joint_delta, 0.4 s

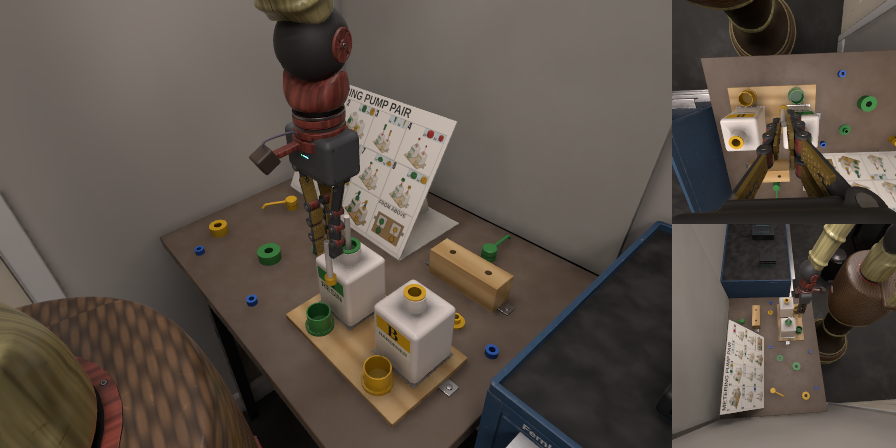R joints -29 6 45 106 2 23 18, 400 212 218, -1 1 -100, -16 99 1, 8. Torso joints 417. Base. Camera 193 -232 610, 36 72 -59, 87 -49 -8

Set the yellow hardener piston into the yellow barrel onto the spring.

R615498466477482561402492 B500500500
